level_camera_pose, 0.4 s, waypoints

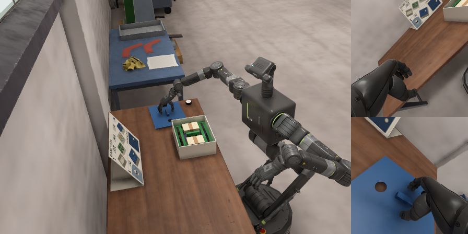R -163 1316 1934, 0 100 0, -97 0 -24, 70, tips 15 5 124, 24 90 126, 6 89 125, -10 40 66, -22 40 60. L 325 1141 1018, 0 100 0, 100 0 -4, 40, tips 15 -19 125, 21 -74 125, 4 -75 125, -12 -75 121, -28 -76 109. Base. Camera 1356, -4 58 81, 100 7 0
R459829734500600500403500476070t500500500i500500500m500500500r500500500l500500500 L581785505500600500600500496040t500500500i500500500m500500500r500500500l500500500 B500500500

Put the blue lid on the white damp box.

R459831734500600500403500476039t500516500i500484500m500481500r500501499 Lm500499500l499500501
